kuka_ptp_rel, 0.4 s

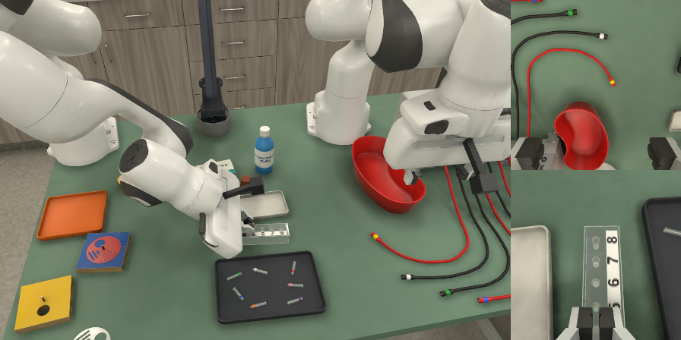R joints -7 53 39 137 -34 -22 -37, 415 51 42, 4 70 -71, 100 -7 -1, 5. L joints -2 -8 1 144 0 44 -1, 511 363 233, 0 0 -100, 0 -100 0, 80. Camera 957 -3 677, -74 10 -66, 13 99 0

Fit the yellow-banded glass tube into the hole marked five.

R: PTP_REL {A1 -0.36, A2 -0.49, A3 0.41, A4 0.29, A5 -0.02, A6 0.25, A7 0.24}
R: GRIP(17.9)
